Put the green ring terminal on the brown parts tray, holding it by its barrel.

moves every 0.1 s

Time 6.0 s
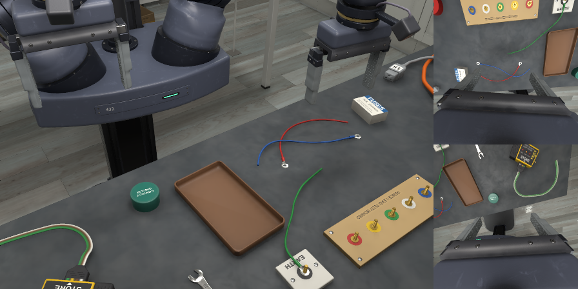C540 R456580371500600500409500459110e394502415 L555599402500600500409500459110e534506470

R499499501 L499499501500500500460
L497501496500500500460
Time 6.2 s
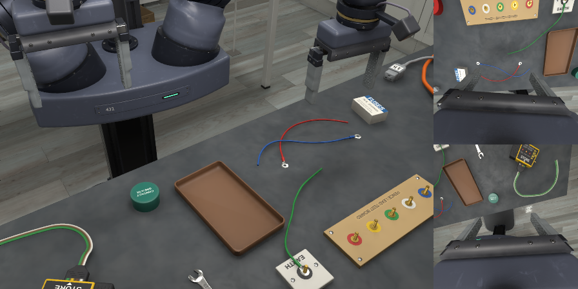C540 R456580371500600500409500459110e394502415 L555599402500600500409500459110e534506470

L495504488500499500460
L491508475500498500500
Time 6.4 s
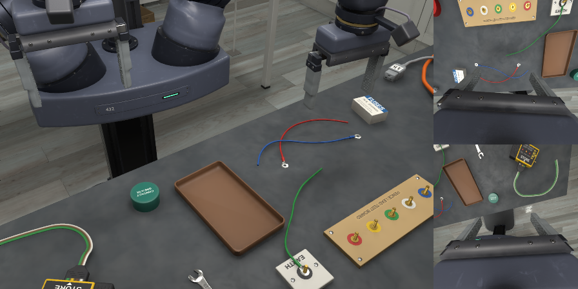C540 R456580371500600500409500459110e394502415 L554600399500600500409500458105e535507468

L486512463500497500500
L483515455500496500460
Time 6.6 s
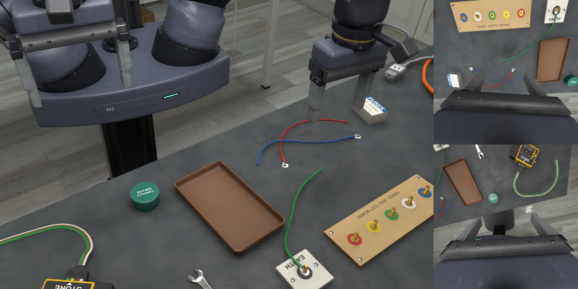C540 R456580371500600500409500459110e394502415 L551603390500600501410500456076e535510461

L481517453499496500460
L482517453499496500460
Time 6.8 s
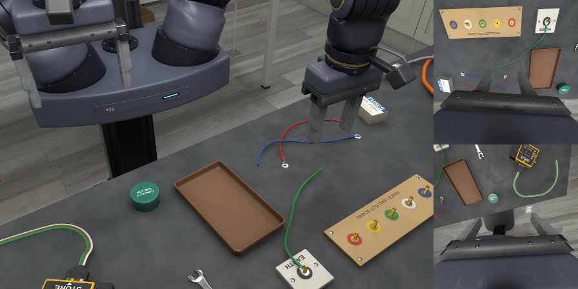C540 R456580371500600500409500459110e394502415 L547607380500600500412500453047e535514452

L482517453499496499470
R500500501 L482519453499496499500
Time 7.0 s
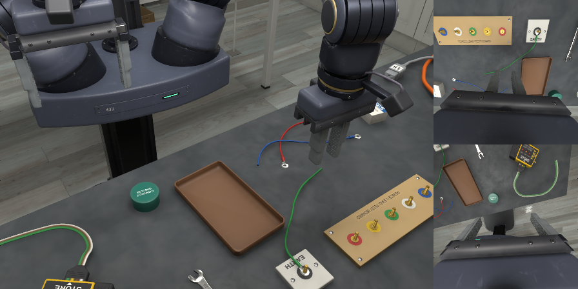C540 R456580371500600500409500459110e394502415 L544610370500600500413500451024e533519443

L483521454499496500500
L484523454500496500500
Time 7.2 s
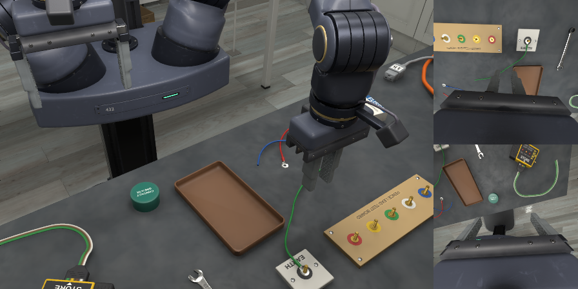C540 R456580371500600500409500459110e394502415 L540615360500600500415500448024e531525434

L484525455499496500500
L485528462499496500500
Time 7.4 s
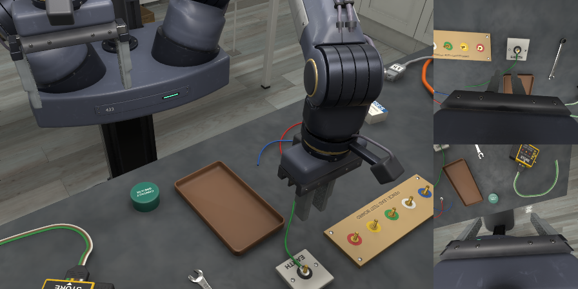C540 R456580371500600500409500459110e394502415 L537621351500600500416500446024e528533426

L489528470499497500500
L493525481499498500500
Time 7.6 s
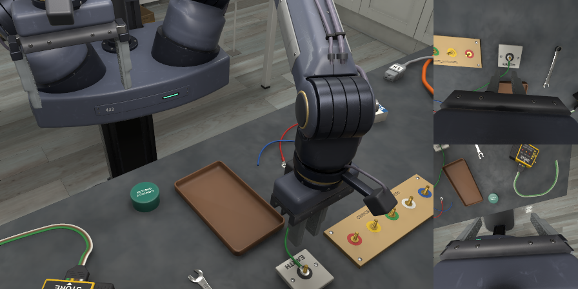C540 R456580371500600500409500459110e394502415 L535627345500600501417500444024e526540420

L497519491
L499511498
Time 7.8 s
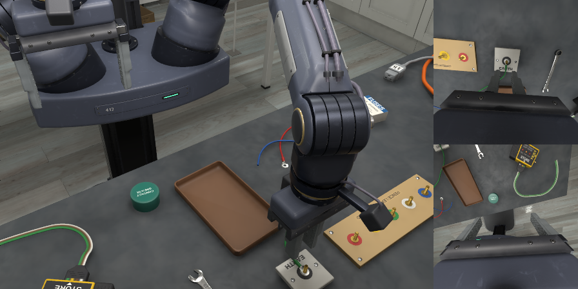C540 R456580371500600500409500459110e394502415 L534630344500600500418500443024e525544417

hold
L500500501
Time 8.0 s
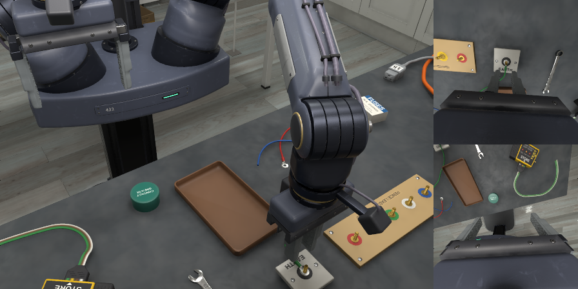C540 R456580371500600500409500459110e394502415 L534631344500600500417500444024e525545417

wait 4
L500498501
hold
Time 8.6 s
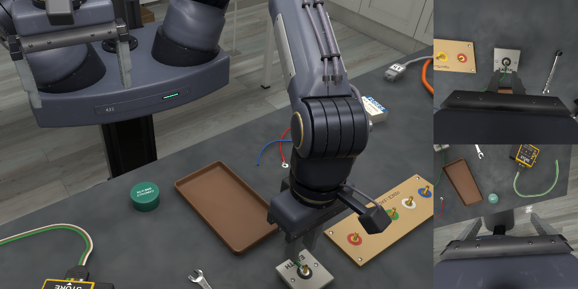C540 R456580371500600500409500459110e394502415 L534631344500600500417500444024e525545417

hold
hold
L500504501
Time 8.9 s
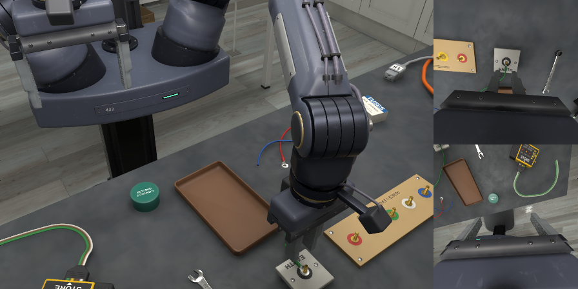C540 R456580371500600500409500459110e394502415 L534631344500600500417500444024e525545417

L500510501
L500514502
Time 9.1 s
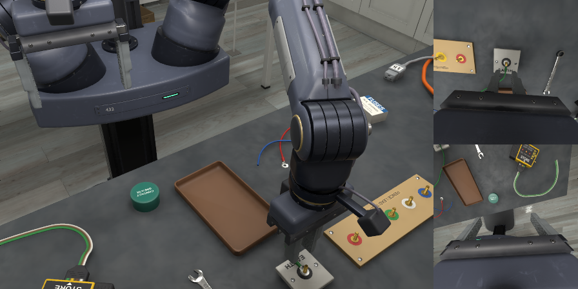C540 R456580371500600500409500459110e394502415 L534633344500600500417500444024e525546417

L500513501
L500511501
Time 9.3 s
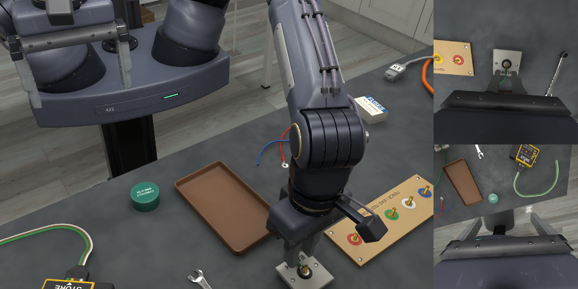C540 R456580371500600500409500459110e394502415 L534636344500600500417500444024e526547416

L500509501
L500507501
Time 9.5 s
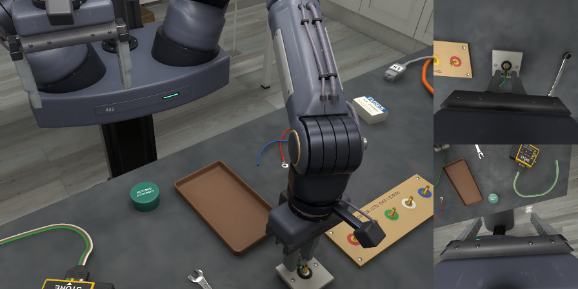C540 R456580371500600500409500459110e394502415 L534638344500600500417500444024e526548416

L500504501
L500502501
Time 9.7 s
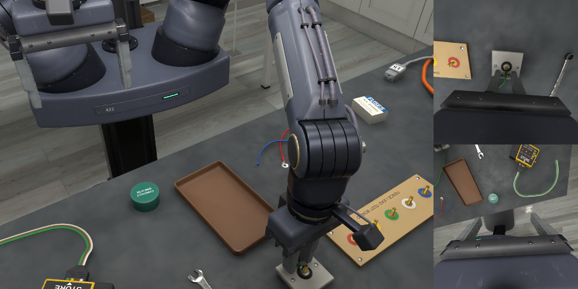C540 R456580371500600500409500459110e394502415 L534639344500600500417500444024e526549415

hold
L499500501501500500476
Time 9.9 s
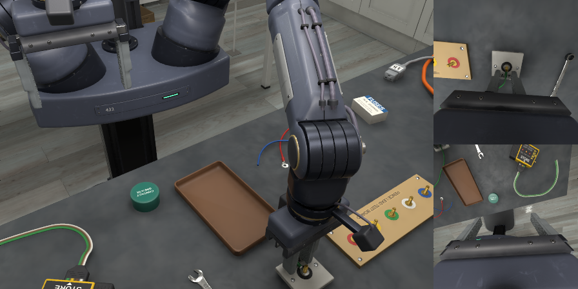C540 R456580371500600500409500459110e394502415 L534639344500600500417500444024e526549415

L499499501
L500499501500500500500
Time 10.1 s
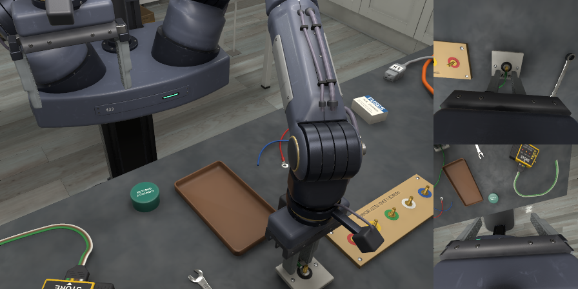C540 R456580371500600500409500459110e394502415 L534639344500600501417500444024e525549415

hold
hold
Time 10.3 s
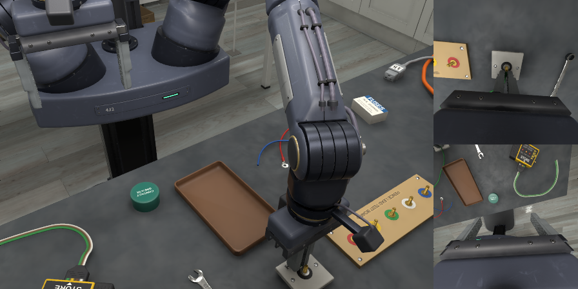C540 R456580371500600500409500459110e394502415 L534639344500600500417500444005e526549415

hold
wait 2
L500497501
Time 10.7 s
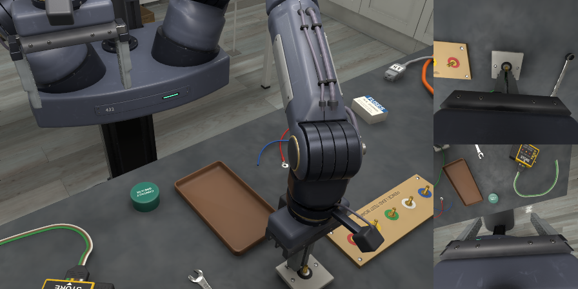C540 R456580371500600500409500459110e394502415 L534639344500600500417500444005e526549415

L500494501
L500490501
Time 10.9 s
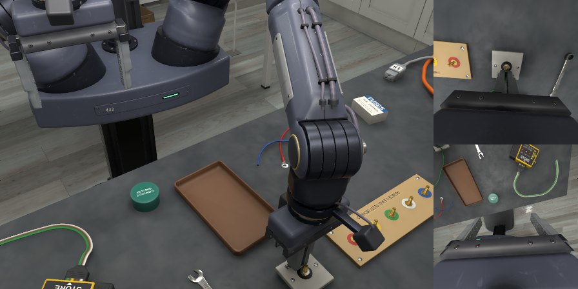C540 R456580371500600500409500459110e394502415 L534638344500600500417500444005e525549415

L500487501
L500484501
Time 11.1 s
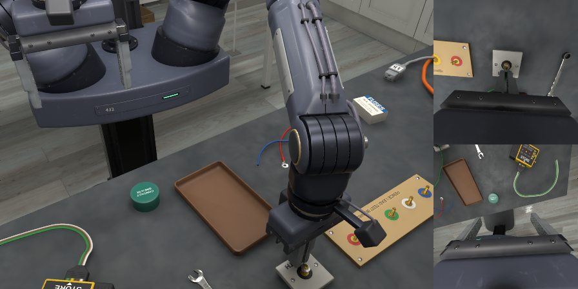C540 R456580371500600500409500459110e394502415 L534636344500600500417500444005e525548416

L500484501
L499490501
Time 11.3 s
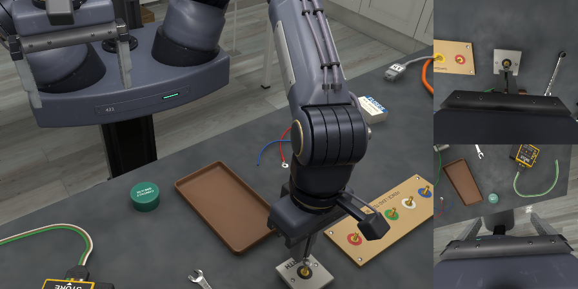C540 R456580371500600500409500459110e394502415 L534633344500600500418500443005e525546416

L499496501
hold
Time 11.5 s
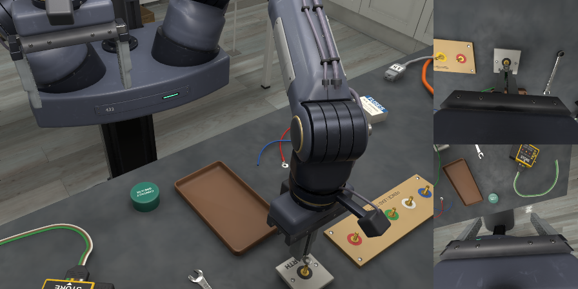C540 R456580371500600500409500459110e394502415 L534632344500600500417500444005e525546417

hold
L498492504500502500500
L494484508500506500500
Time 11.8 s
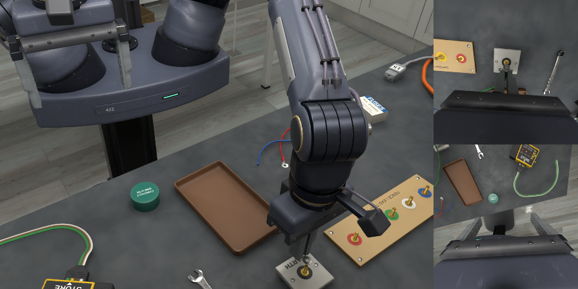C540 R456580371500600500409500459110e394502415 L534631344500600500417500444005e525545417

L485479515500511500500
L476480523500515500500
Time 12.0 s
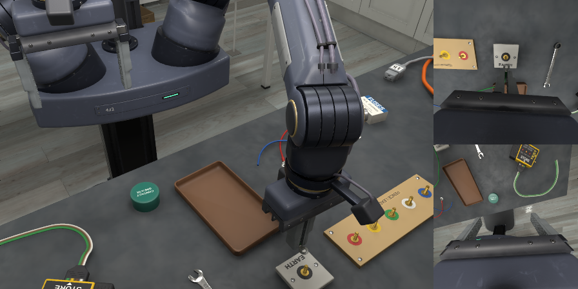C540 R456580371500600500409500459110e394502415 L532627346500600500413500450005e525540419

L470485529500518500500
L469492531500518500500
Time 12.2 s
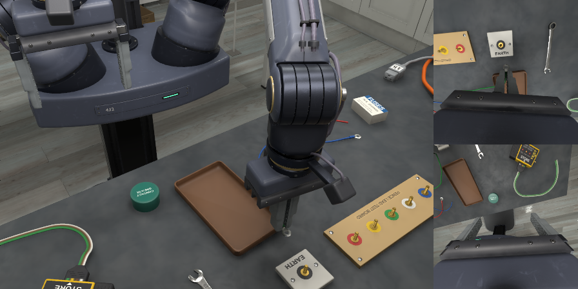C540 R456580371500600500409500459110e394502415 L525624352500600500407500462005e524532424

L469500531500518500500
L469504530500518500500
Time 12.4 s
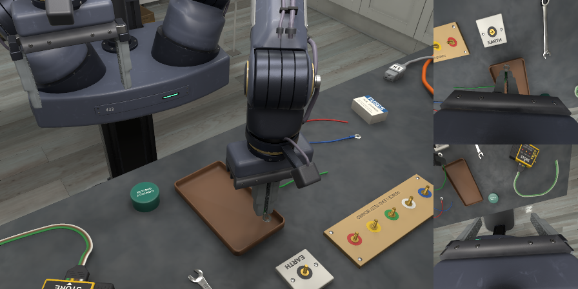C540 R456580371500600500409500459110e394502415 L519624358500600500403500474005e523527428

L472512527501517500500
L477519522501515500500
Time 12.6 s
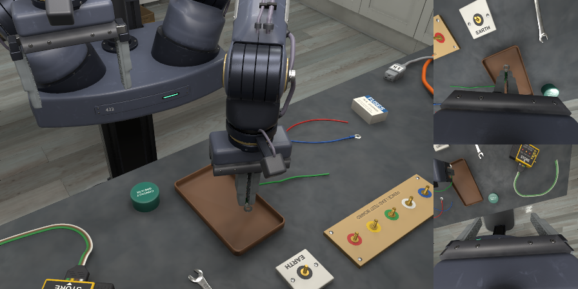C540 R456580371500600500409500459110e394502415 L513626364500600500401500486005e522525430

L487524514501514500500
L494525507500512501500e506512492
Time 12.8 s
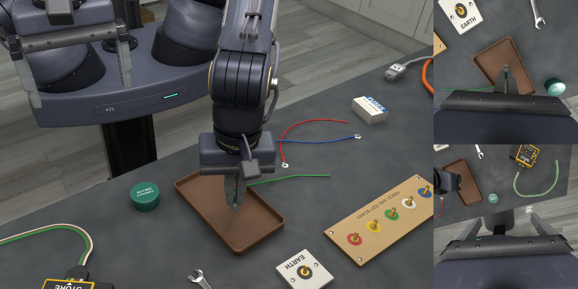C540 R456580371500600500409500459110e394502414 L510631367501600500400501497005e522525429

L498523503500507501500e506513492
L499519502e503510493
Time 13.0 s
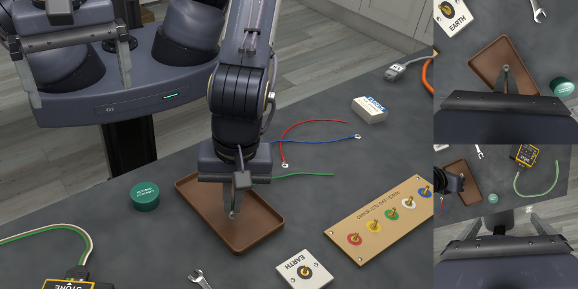C540 R456580371500600500409500459110e394502414 L509636368500600501400500503005e523528427

L500513501e500507494
L500508501e500505496
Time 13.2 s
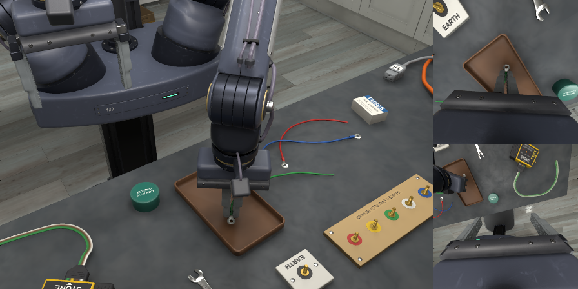C540 R456580371500600500409500459110e394502415 L509639368500600501400500503005e523529426

L500504501e501503498
L500501501
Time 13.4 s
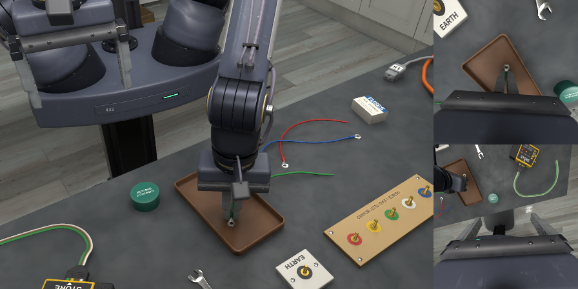C540 R456580371500600500409500459110e394502415 L509640368500600501400500503005e523530425

hold
hold
L500499501499500500523
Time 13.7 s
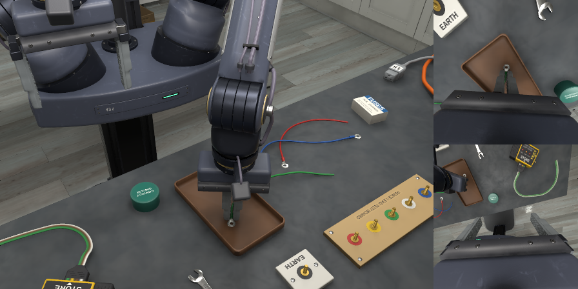C540 R456580371500600500409500459110e394502415 L509640368500600501400500503005e523530425

hold
hold
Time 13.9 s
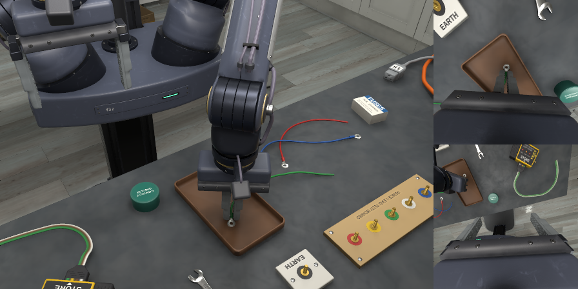C540 R456580371500600500409500459110e394502415 L509640368500600500400500503013e523530426

hold
hold
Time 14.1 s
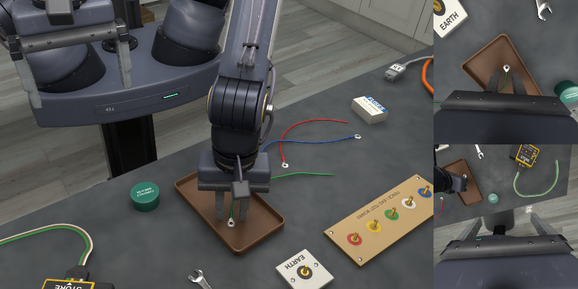C540 R456580371500600500409500459110e394502415 L509640368500600500400500503028e523530426

hold
L500498501
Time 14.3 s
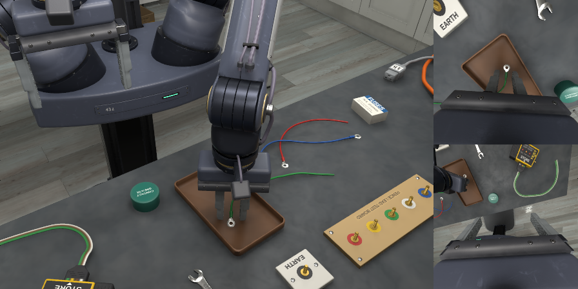C540 R456580371500600500409500459110e394502415 L509640368500600500400500503028e523530426

L500490501
L500480501
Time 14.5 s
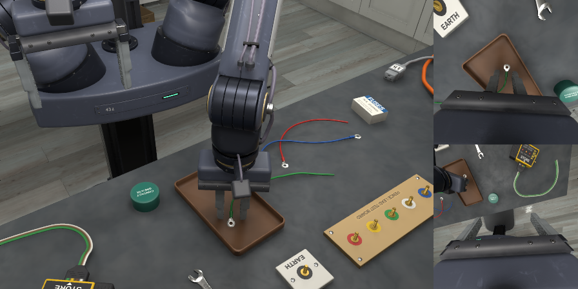C540 R456580371500600500409500459110e394502415 L509639368500600500400500503028e523529426

L499465500
L500454501
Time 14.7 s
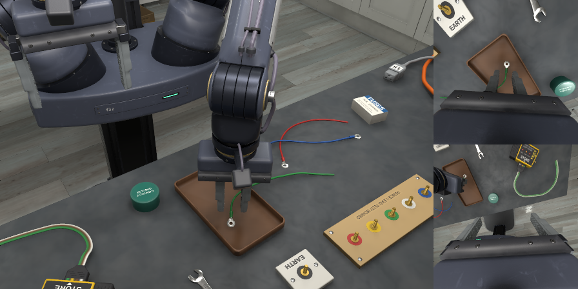C540 R456580371500600500409500459110e394502415 L509633368500600500400500503028e523526429

L500450500
L499457501
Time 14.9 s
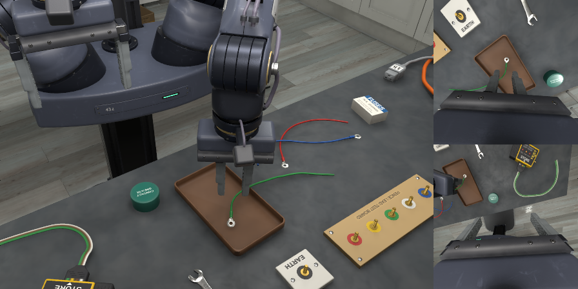C540 R456580371500600500409500459110e394502415 L509622368500600500400500503028e523522433

L499468501
L500479501
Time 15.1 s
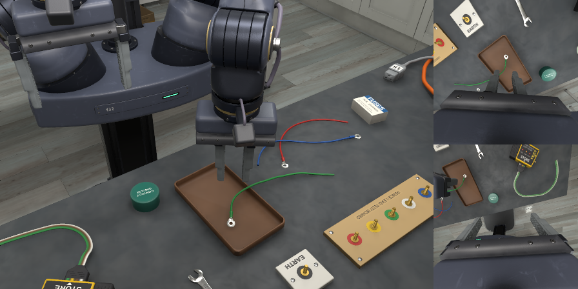C540 R456580371500600500409500459110e394502414 L509615368500600500400500503028e523519436

L500490501
L500496501
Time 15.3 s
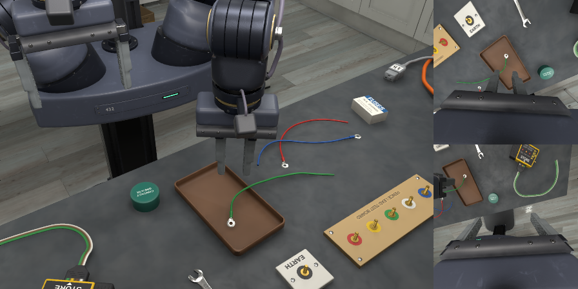C540 R456580371500600500409500459110e394502414 L509613368500600500400500503028e523518437

hold
hold
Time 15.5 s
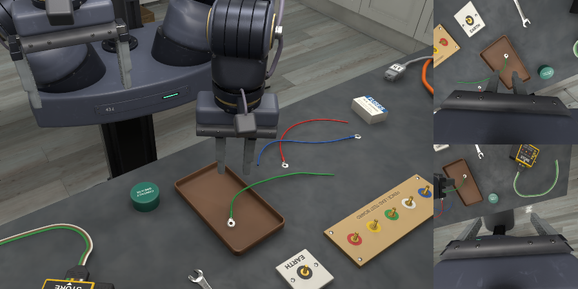C540 R456580371500600500409500459110e394502414 L509612368500600500400500503028e523518437

hold
hold
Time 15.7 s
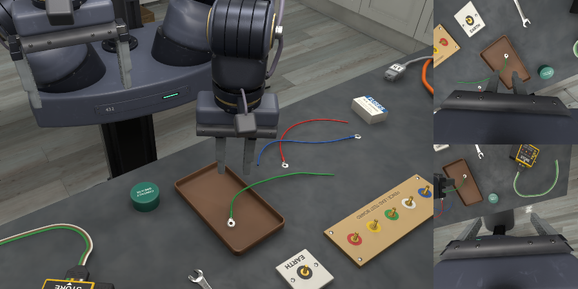C540 R456580371500600500409500459110e394502414 L509612368500600500400500503028e523518437

hold
hold
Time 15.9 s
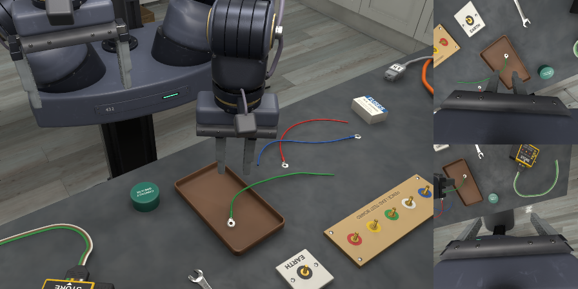C540 R456580371500600500409500459110e394502414 L509612368500600500400500503028e523518437

hold
hold
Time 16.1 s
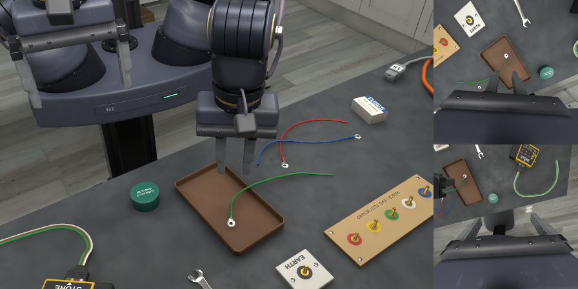C540 R456580371500600500409500459110e394502414 L509612368500600500400500503028e523518437

done
